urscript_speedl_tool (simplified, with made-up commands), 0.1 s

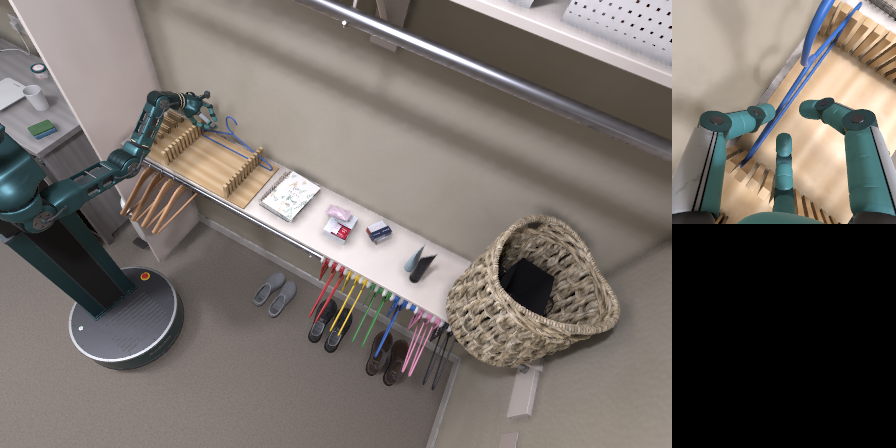R -371 1168 1222, 58 81 10, -28 31 -91, 32, tips 0 -20 152, 23 13 152, -23 14 153. Base. Camera 2320, 11 83 54, 99 -14 0

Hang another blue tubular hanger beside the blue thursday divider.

speedl(in_tool([-0.007, 0.015, 0.088, 0.00, 0.00, 0.00]), a=5)
rq_move(199)
set_thumb([0.000, 0.000, 0.000])
set_index([0.000, 0.000, 0.000])
set_middle([0.000, 0.000, 0.000])
set_base([0.000, 0.000, 0.00])
